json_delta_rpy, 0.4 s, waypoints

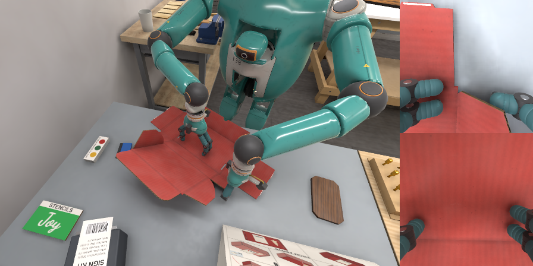R 486 -26 19, 8 1 -100, 1 100 1, 94, tips 0 -56 145, 12 55 146, -12 54 147. L 551 183 7, -1 0 -100, 100 -10 -1, 45, tips 0 32 129, 12 -30 131, -12 -31 130. Base. Camera 830 215 607, -54 -34 -78, -56 83 2

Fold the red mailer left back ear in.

{"right": {"position": {"x": -1.9, "y": -3.2, "z": -15.9}, "rotation": {"roll": 0.2, "pitch": 0.3, "yaw": 0.6}, "grip": 0.63, "thumb": {"thumb_x": 0.0, "thumb_y": 10.0, "thumb_z": 1.1}, "index": {"index_x": 0.0, "index_y": -17.0, "index_z": 1.0}, "middle": {"middle_x": 0.0, "middle_y": 0.5, "middle_z": -0.2}}, "left": {"position": {"x": -29.3, "y": -22.4, "z": 25.9}, "rotation": {"roll": 0.1, "pitch": -0.2, "yaw": 0.0}, "index": {"index_x": 0.0, "index_y": 0.2, "index_z": 0.1}, "middle": {"middle_x": 0.0, "middle_y": -0.3, "middle_z": 0.1}}}
